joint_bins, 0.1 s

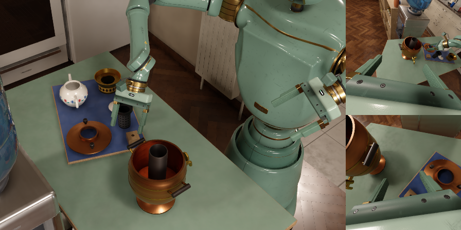R joints 111 51 -116 105 -125 46 29, 605 -218 138, 53 26 -81, 43 -90 -1, 84. L joints 68 67 -17 142 112 -96 -115, 441 217 389, 69 -45 -57, -53 -85 2, 110. Torso joints 253. Base. Camera 1227 534 1147, -53 -48 -70, -71 71 6

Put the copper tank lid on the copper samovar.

124 132 130 113 161 121 81 194 127 128 128 128 128 128 128 255 128 128 128 128
